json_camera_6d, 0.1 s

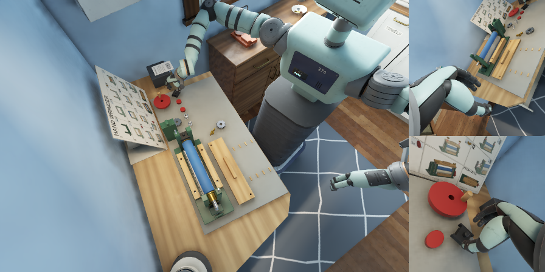R -165 -259 1057, 5 45 89, -92 -32 22, 43, tips 13 12 105, 18 67 105, 3 67 105. L 391 135 534, 5 46 89, 100 -6 -3, 41, tips 13 -12 105, 18 -66 106, 3 -65 105. Base. Camera 875, -6 -45 -89
{"right": {"position": [-0.165, -0.259, 1.057], "rotation": [-0.387, 0.832, -0.396, -0.920, -0.325, 0.218], "gripper": 0.043, "thumb": [0.013, 0.012, 0.105], "index": [0.018, 0.067, 0.105], "middle": [0.003, 0.067, 0.105]}, "left": {"position": [0.391, 0.135, 0.534], "rotation": [-0.037, -0.888, 0.458, 0.998, -0.058, -0.032], "gripper": 0.041, "thumb": [0.013, -0.012, 0.105], "index": [0.018, -0.066, 0.106], "middle": [0.003, -0.065, 0.105]}, "base": [0.000, 0.000, 0.000]}

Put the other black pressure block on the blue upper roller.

{"right": {"position": [-0.165, -0.257, 1.055], "rotation": [-0.387, 0.832, -0.397, -0.921, -0.324, 0.218], "gripper": 0.043, "thumb": [0.013, 0.011, 0.105], "index": [0.018, 0.067, 0.105], "middle": [0.003, 0.067, 0.105]}, "left": {"position": [0.391, 0.135, 0.534], "rotation": [-0.037, -0.888, 0.458, 0.998, -0.058, -0.032], "gripper": 0.041, "thumb": [0.013, -0.012, 0.105], "index": [0.018, -0.066, 0.106], "middle": [0.003, -0.065, 0.105]}, "base": [0.000, 0.000, 0.000]}
